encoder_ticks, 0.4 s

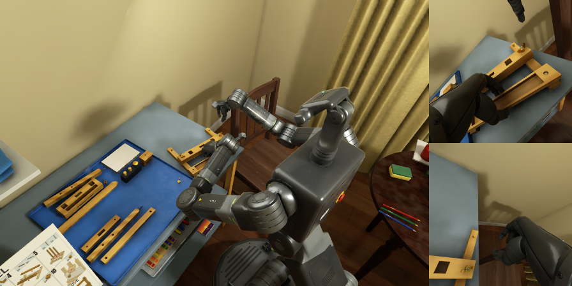R joints 47 18 -28 89 9 -95 43, 595 -211 110, 0 0 -100, 93 -37 0, 13, tips 15 28 124, 15 66 125, 6 44 75, -10 40 66, -21 39 60. L joints 53 12 -71 98 18 -88 68, 471 -37 32, 0 -1 -100, -100 7 0, 32, tips 14 -22 124, 24 -69 125, 6 -69 125, -10 -43 56, -22 -42 51. Torso joints 299. Base. Camera -166 699 1137, 46 -53 -72, -70 -71 7
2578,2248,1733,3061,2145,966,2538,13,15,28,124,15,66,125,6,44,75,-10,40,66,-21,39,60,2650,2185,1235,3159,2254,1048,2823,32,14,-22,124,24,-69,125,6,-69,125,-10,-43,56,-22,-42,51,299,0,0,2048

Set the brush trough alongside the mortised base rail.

2578,2247,1733,3060,2145,967,2537,13,15,27,124,15,67,125,6,44,74,-10,40,66,-21,39,60,2649,2186,1235,3158,2255,1050,2822,39,14,-18,124,24,-72,125,6,-72,125,-10,-44,56,-22,-42,51,299,0,0,2048
